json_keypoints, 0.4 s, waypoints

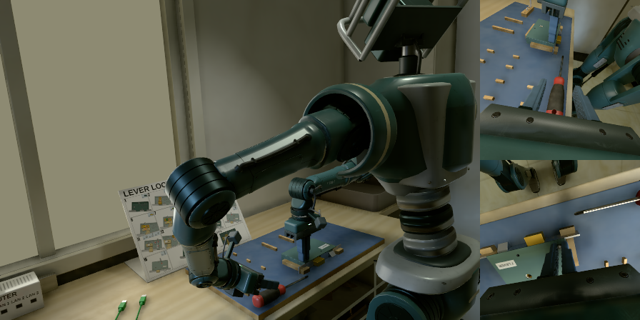R 303 56 56, 1 0 -100, 2 100 0, 7. L 258 255 77, 0 -87 -49, -100 0 0, 50. Base. Camera -350 806 550, 76 -62 -19, -64 -77 -7
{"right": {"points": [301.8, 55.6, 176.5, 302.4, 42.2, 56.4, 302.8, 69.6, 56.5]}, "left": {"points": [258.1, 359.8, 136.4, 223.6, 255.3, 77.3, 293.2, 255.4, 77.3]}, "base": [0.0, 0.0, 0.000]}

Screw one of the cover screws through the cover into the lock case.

{"right": {"points": [302.8, 56.3, 176.4, 294.8, 50.8, 56.4, 311.2, 62.3, 56.4]}, "left": {"points": [258.3, 359.2, 136.9, 223.7, 255.0, 77.2, 293.2, 255.2, 77.1]}, "base": [-0.5, 0.4, 0.000]}
